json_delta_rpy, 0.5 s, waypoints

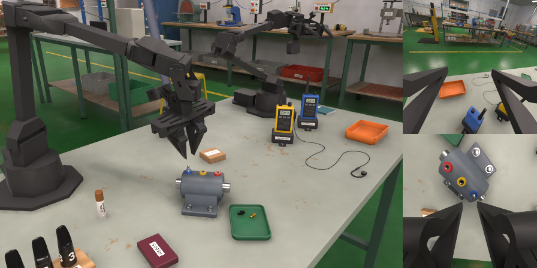R 354 -207 927, -10 14 -99, 2 -99 -14, 22. L 258 477 1121, 94 -23 -25, -22 -97 8, 66. Camera 878 -609 1250, -70 59 -39, 65 76 0

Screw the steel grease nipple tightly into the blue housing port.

{"right": {"position": {"x": -1.1, "y": -1.9, "z": -8.1}, "rotation": {"roll": -7.4, "pitch": -6.3, "yaw": 7.4}}, "left": {"position": {"x": 0.0, "y": 0.2, "z": -0.1}, "rotation": {"roll": 0.0, "pitch": -0.1, "yaw": 0.1}}}
